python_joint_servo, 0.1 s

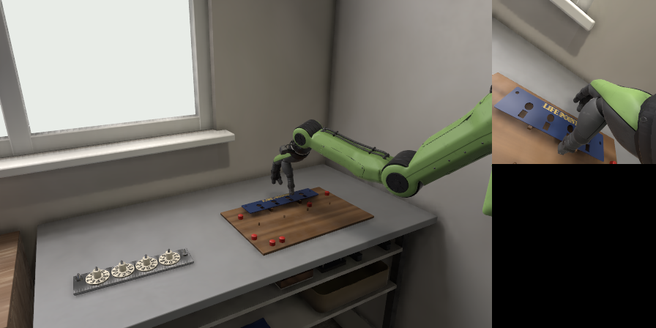R joints 37 16 67 -71 22, 669 -339 73, 0 0 -100, 88 -47 0, 77, tips 15 -4 125, 20 97 126, 5 78 123, -10 40 66. Torso joints 660. Base. Camera 129 596 538, 56 -76 -34, -81 -59 -1
arm.servo_j([0.653, 0.285, 1.172, -1.237, 0.381])
arm.gripper.move(0.077)
arm.move_thumb(0.015, -0.004, 0.125)
arm.move_index(0.020, 0.097, 0.126)
arm.move_middle(0.005, 0.078, 0.123)
arm.move_ring(-0.010, 0.040, 0.066)
torso.move(0.660)
base.move(0.000, 0.000, 0.000)

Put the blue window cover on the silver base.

arm.gripper.move(0.096)
arm.move_thumb(0.015, -0.012, 0.123)
arm.move_index(0.024, 0.106, 0.124)
arm.move_middle(0.006, 0.106, 0.125)
